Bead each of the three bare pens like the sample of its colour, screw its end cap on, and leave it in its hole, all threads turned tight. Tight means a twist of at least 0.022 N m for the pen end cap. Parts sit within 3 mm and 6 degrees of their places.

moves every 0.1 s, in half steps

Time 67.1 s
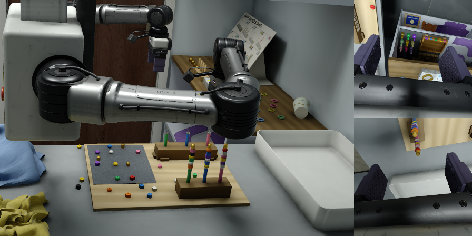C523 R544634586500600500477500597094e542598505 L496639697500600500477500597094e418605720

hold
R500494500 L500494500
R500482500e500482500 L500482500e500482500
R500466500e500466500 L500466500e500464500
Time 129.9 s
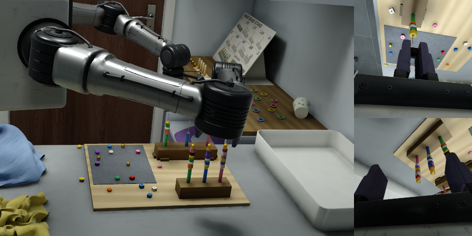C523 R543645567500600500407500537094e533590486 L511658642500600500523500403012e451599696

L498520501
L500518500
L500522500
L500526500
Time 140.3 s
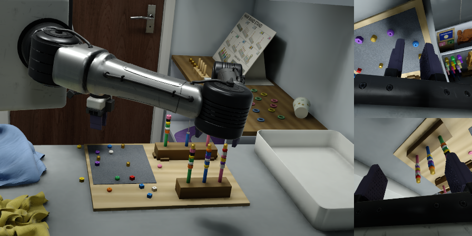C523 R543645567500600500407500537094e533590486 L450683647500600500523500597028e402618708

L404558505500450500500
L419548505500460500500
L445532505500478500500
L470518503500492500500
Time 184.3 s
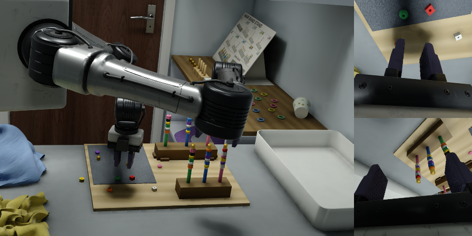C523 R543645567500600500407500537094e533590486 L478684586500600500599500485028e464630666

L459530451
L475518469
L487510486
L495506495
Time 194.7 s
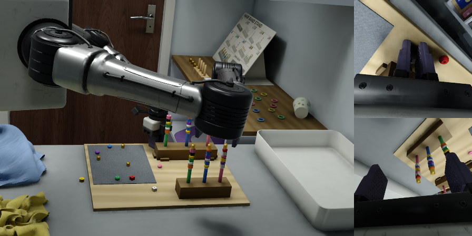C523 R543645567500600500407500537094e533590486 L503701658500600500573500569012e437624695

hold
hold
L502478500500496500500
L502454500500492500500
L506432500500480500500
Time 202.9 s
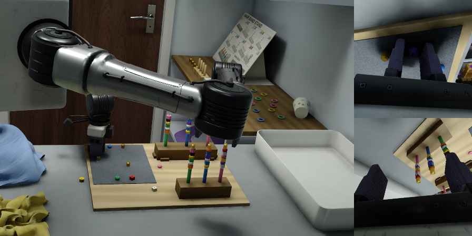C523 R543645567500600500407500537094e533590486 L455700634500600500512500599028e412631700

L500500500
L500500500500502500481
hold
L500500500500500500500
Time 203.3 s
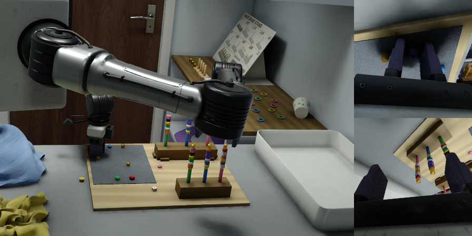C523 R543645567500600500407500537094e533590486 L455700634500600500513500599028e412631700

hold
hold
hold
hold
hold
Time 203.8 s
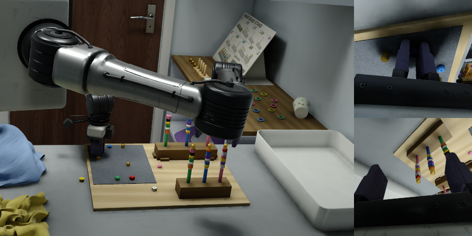C523 R543645567500600500407500537094e533590486 L455700634500600500512500599014e412631700

L504480501500500500504
L514456503
L539438510500502500500e528468511
L563428512
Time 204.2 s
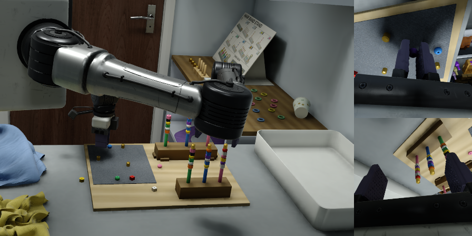C523 R543645567500600500407500537094e533590486 L460690635500600500513500599015e415627702

L577424513500504500500
L579428513
L579428515500504500500
L579428515
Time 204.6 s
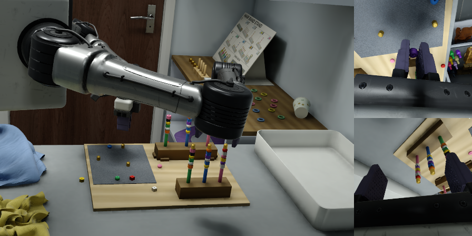C523 R543645567500600500407500537094e533590486 L477674638500600500516500599015e426620702

L581428514500504500500
L581428514
L582430516500504500500
L584438517e555462487
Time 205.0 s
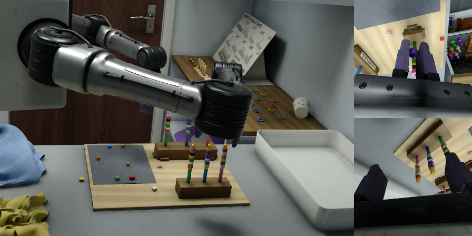C523 R543645567500600500407500537094e533590486 L495659641500600500518501598015e437613701

L593454517500504500500e558466481
L600470519
L604488520500504498500
L604502520
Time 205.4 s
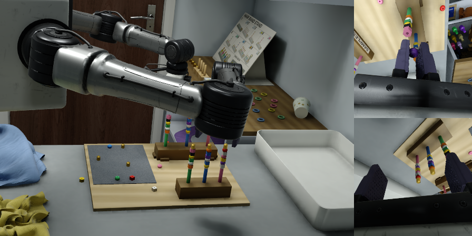C523 R543645567500600500407500537094e533590486 L516654645500600499521501598015e449607695

L606512520502504499500
L606512520
L604512520500504498500
L597512518
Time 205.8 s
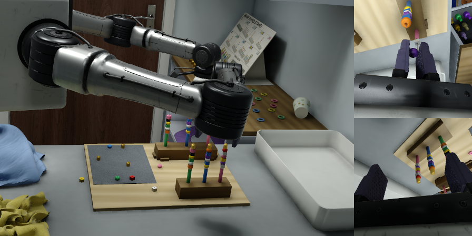C523 R543645567500600500407500537094e533590486 L539656649499600499524501597015e462607684

L571508513
L543506509
L521504505
L510504502
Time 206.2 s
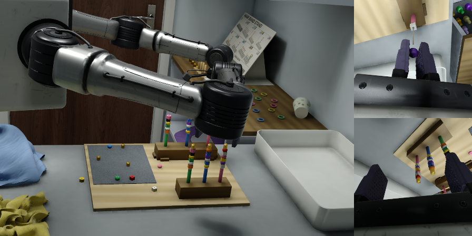C523 R543645567500600500407500537094e533590486 L547657651500600500524500597015e469606676

Le504490499
hold
hold
hold
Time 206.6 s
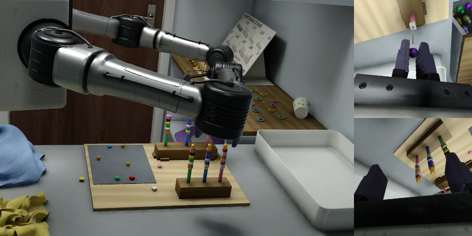C523 R543645567500600500407500537094e533590486 L548657651500600500524500597015e470605676

L500508500
L500518500
L498520500
L498520500
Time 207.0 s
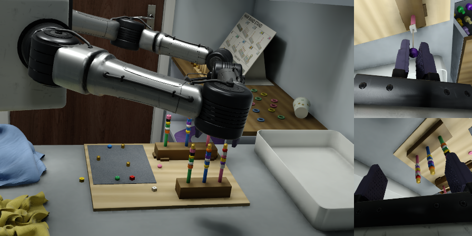C523 R543645567500600500407500537094e533590486 L547660650500600500524500597015e470606675

L500528500
L500538500
L500546500
L500552500
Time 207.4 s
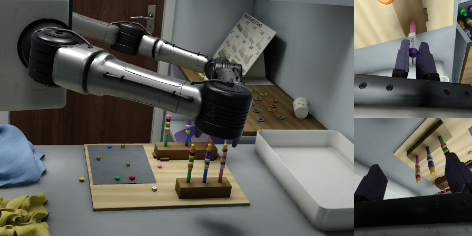C523 R543645567500600500407500537094e533590486 L547668651500600500523500597015e470610674

L500546500
L500532500
L500516500
hold
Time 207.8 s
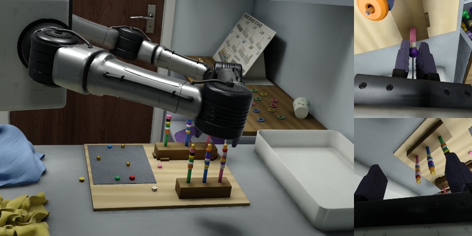C523 R543645567500600500407500537094e533590486 L547675651500600500524500597015e470614671

hold
L500500500500500500512
hold
hold
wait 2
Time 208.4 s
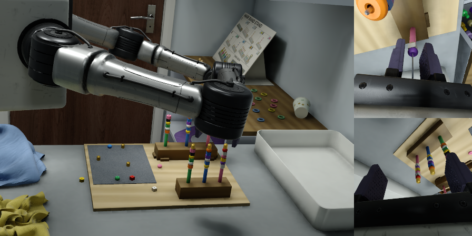C523 R543645567500600500407500537094e533590486 L547675651500600500524500597027e470614671

hold
L500496500
L500478500
L500454500
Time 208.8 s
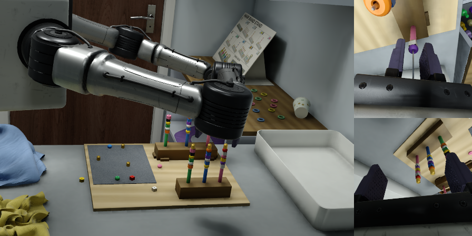C523 R543645567500600500407500537094e533590486 L547672650500600500524500597027e470613672

L502426500500496500500
L498408500500494500500
L486418490500490500500e493460527
L466446481500486502500
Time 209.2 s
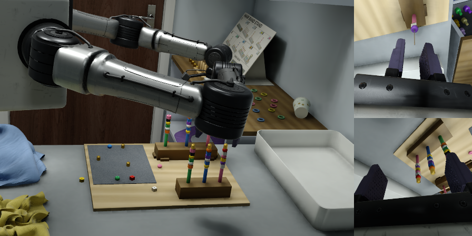C523 R543645567500600500407500537094e533590486 L545655649501600500518500598027e469605677

L439474464500482502500
L417490451500480500500
L407500444500480500500
L405504443500480502500
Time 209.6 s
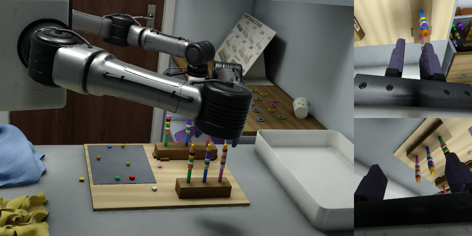C523 R543645567500600500407500537094e533590486 L528653639501600500503500600027e461607685

L407512444500480502500e468520523
L407522444500478502500e469526517
L408534446498478501500e470532511
L410544447498480501500
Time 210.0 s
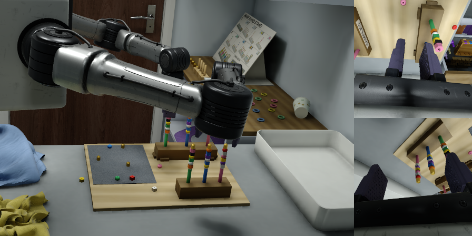C523 R543645567500600500407500537094e533590486 L510657629501600500489500599027e455612689

L414548448500480502500
L416548448500480500500
L415548450500480500500
L414548450500478502500
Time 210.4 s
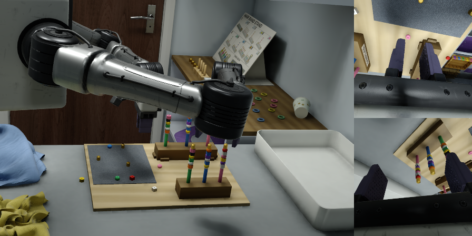C523 R543645567500600500407500537094e533590486 L490668617500600500473500596027e449622688

L416548448500478502500
L416548448500480500500
L414548450500480500500e477552478
L414548450498480500500
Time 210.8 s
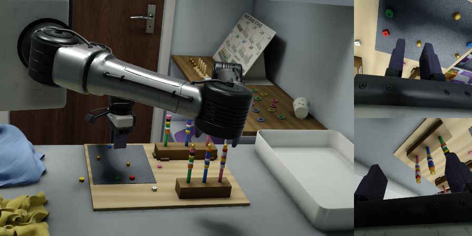C523 R543645567500600500407500537094e533590486 L471678606500600500458500591027e444634684

L416548448500480500500
L416546448500480502500
L417546451500480502500
L422542456500482500500e465550465
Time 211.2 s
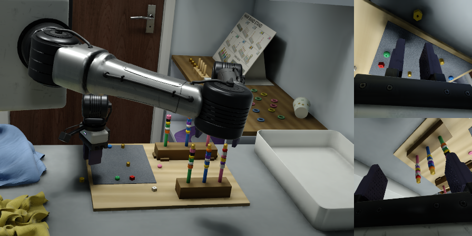C523 R543645567500600500407500537094e533590486 L453688596500600500445500583027e436647676

L442532467
L466520479
L484510490500500500500
L493504496
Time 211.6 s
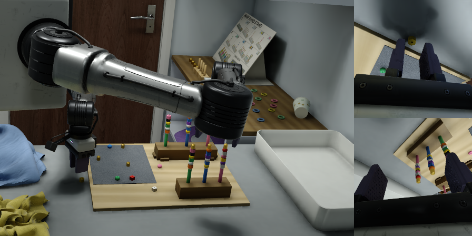C523 R543645567500600500407500537094e533590486 L446692592500600500442500582027e433652672

hold
L500500500
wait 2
L500522500
L500542500500502500500
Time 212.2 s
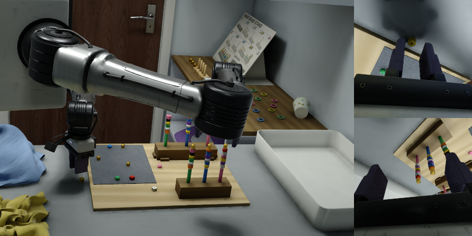C523 R543645567500600500407500537094e533590486 L446694592500600500443500582027e432653672

L500548500
L500540500
L500528500e498500501
L500516500
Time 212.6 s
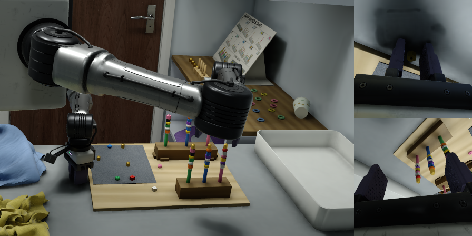C523 R543645567500600500407500537094e533590486 L446702592500600500443500582027e430654672

L502508500
hold
hold
L498498500500502500482
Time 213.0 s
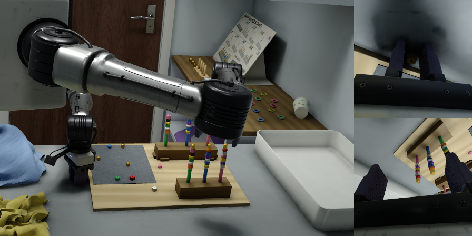C523 R543645567500600500407500537094e533590486 L446704592500600500443500582027e430654672

hold
L500500500
hold
hold
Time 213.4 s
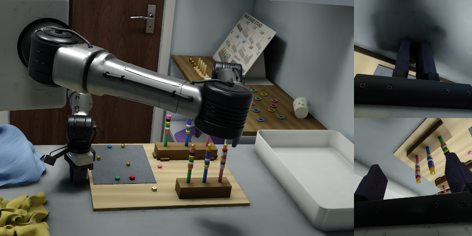C523 R543645567500600500407500537094e533590486 L446704592500600500444500583014e430654672

hold
hold
hold
L502478500500500500504
L505452503
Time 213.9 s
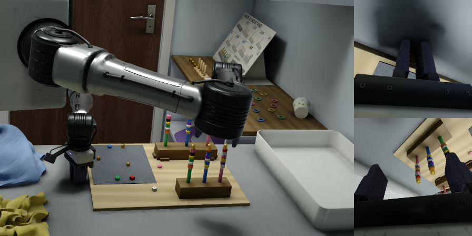C523 R543645567500600500407500537094e533590486 L446700592500600500444500583014e430654672

L527434517500498500500
L552426531500496500500e535464525
L574434543500496500500e539454532
L585446548500496500500e535450533
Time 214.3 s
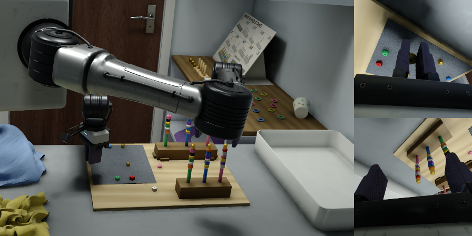C523 R543645567500600500407500537094e533590486 L458686599500600500442500581014e436647677

L588454551500496500500e529450534
L588456553500496500500e526450529
L588454553500496500500e524452527
L590454551500496500500e525452523
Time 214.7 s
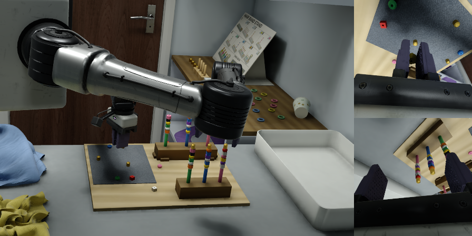C523 R543645567500600500407500537094e533590486 L477676610500600500440500580014e442636683

L590454551500496500500
L590454551500496500500
L588454553500496498500
L588454553500496498500
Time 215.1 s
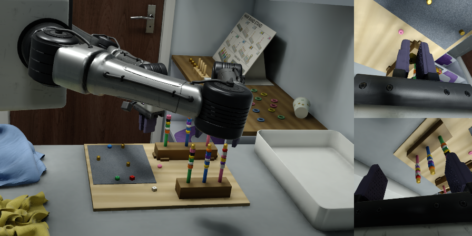C523 R543645567500600500407500537094e533590486 L497666621500600500437500578014e448627686

L588456553500494500500
L588458551
L592466552500496500500e534460494
L594474554502496499500
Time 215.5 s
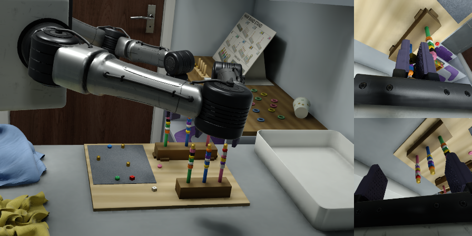C523 R543645567500600500407500537094e533590486 L516658632499600499435500576014e454619686

L595486557502496499500
L595496557500496498500
L596500555500496498500
L588500551500496498500
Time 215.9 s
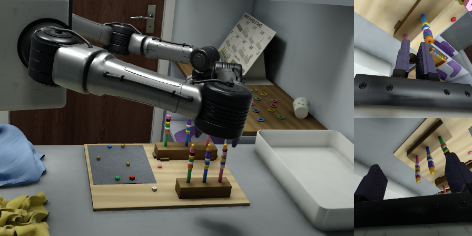C523 R543645567500600500407500537094e533590486 L534657642499600500433500574014e462614681

L567502539
L541502525
L519502513
L509502504
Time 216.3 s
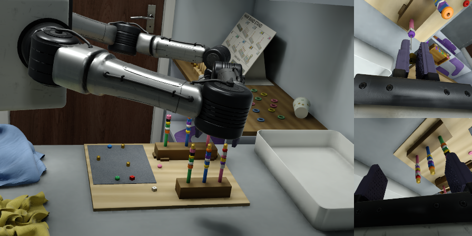C523 R543645567500600500407500537094e533590486 L545657648500600500432500573014e468611676

hold
hold
hold
hold
L500510500
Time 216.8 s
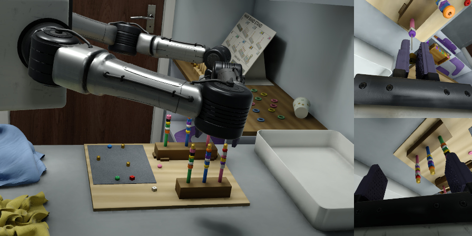C523 R543645567500600500407500537094e533590486 L545657648500600500432500573014e468611675

L500518500
L498520500
L498518500
L500524502e500504498
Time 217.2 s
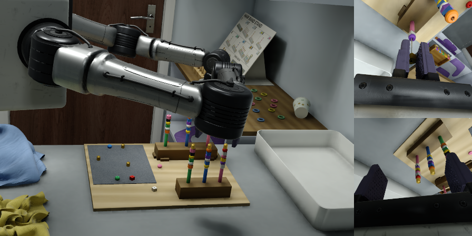C523 R543645567500600500407500537094e533590486 L545660648500600500432500573014e467613675

L500532500
L500538500
L500542500
L500536500
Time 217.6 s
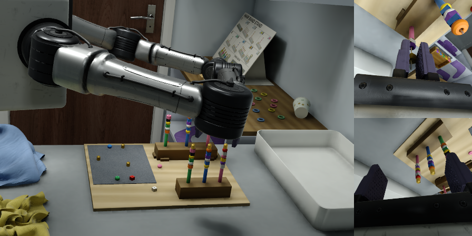C523 R543645567500600500407500537094e533590486 L545668648500600500432500573014e467616673

L500526498
L500514500
L500504500
hold
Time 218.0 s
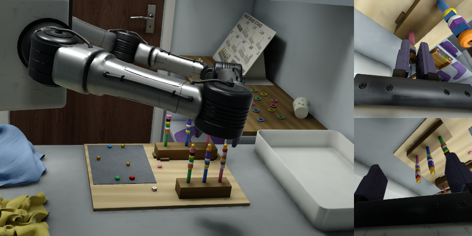C523 R543645567500600500407500537094e533590486 L545672648500600500432500573014e467617672

hold
L500500500500500500514
hold
hold
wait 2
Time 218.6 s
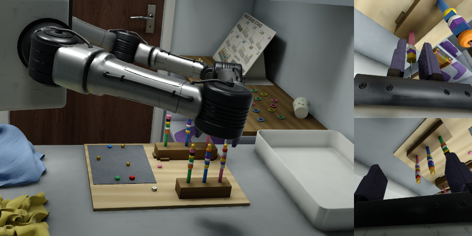C523 R543645567500600500407500537094e533590486 L545672648500600500432500573023e467617672

hold
L500488500
L500466500
L497442497500502500500
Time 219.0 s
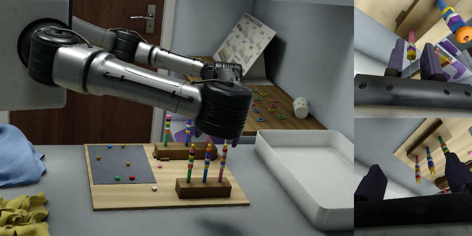C523 R543645567500600500407500537094e533590486 L545669648500600500432500573028e467616673

L486426490500508500500
L465436475500514500500e486476532
L439466456500520500500e475492535
L418492441500524502500
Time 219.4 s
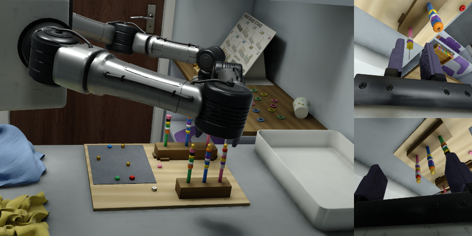C523 R543645567500600500407500537094e533590486 L538657643501600500439500579028e464612680

L409504434500526502500
L413520435500526502500
L422544441500526502500
L432568450500526502500
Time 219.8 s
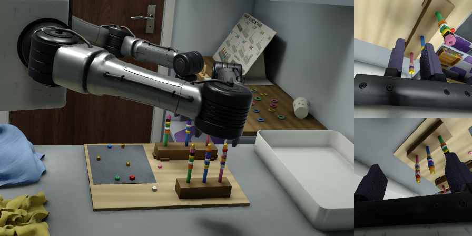C523 R543645567500600500407500537094e533590486 L520661630501600500456500590028e458618683

L444586459500528502500
L456594469500526500500e482540491
L466598473500524500500e484538490
L476582482500518500500
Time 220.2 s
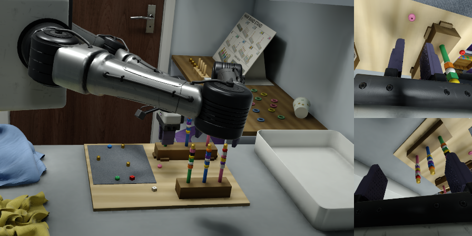C523 R543645567500600500407500537094e533590486 L510678624500600500471500596028e453627682

L486558490
L495532497498502500500
L500514500
L500506502500500500500
